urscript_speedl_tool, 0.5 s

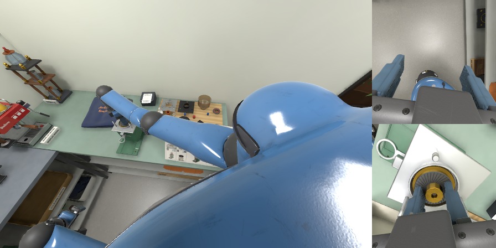R -394 633 472, 0 100 0, -57 0 82, 35. L -517 716 -38, -32 94 12, 37 1 93, 94. Base. Head -38 55. Camera 1636, 0 82 57, 100 0 0

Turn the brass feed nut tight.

speedl(in_tool([0.001, 0.000, 0.001, 0.00, 0.01, -1.19]), a=5) # right
rq_move(159) # right
speedl(in_tool([0.000, 0.000, 0.000, 0.00, 0.00, 0.00]), a=5) # left
rq_move(0) # left
set_base([0.000, 0.000, 0.000])
set_head([0.00, 0.00])
